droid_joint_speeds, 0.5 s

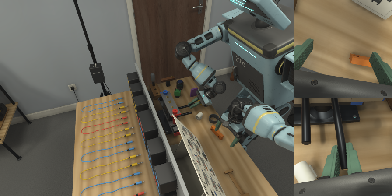R joints 100 3 -129 119 -152 104 125, 383 -57 59, 74 -18 -64, 0 -97 26, 13. L joints 94 59 -106 142 45 -81 -80, 329 236 87, 26 5 -97, 19 -98 0, 106. Torso joints 452. Base. Camera 790 719 937, -12 -73 -68, -96 25 -9

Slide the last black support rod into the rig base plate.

[0.03, 0.02, 0.01, -0.04, 0.00, -0.06, -0.05, 1.00, 0.00, 0.00, 0.00, 0.00, 0.00, 0.00, 0.00, 0.04, 0.000, 0.000, 0.000, 0.000]
